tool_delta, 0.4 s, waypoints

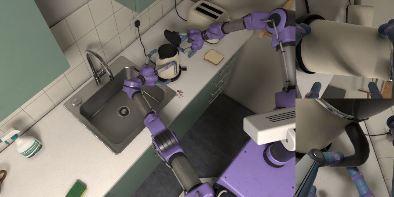R 126 1120 1063, -76 62 20, 19 -8 98, 16, tips 0 -16 178, 117 0 177, 0 20 180, -121 0 175. L 12 1135 915, 64 28 71, -40 -68 62, 182, tips 0 101 179, 101 0 179, 0 -101 179, -101 0 179. Camera 1262, -6 85 52, 100 7 0

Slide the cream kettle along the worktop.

R501494502502501499486t500518489i498500501m500469480r501500501 L499500500500500500496t500499499i497500499m500503499r503500499
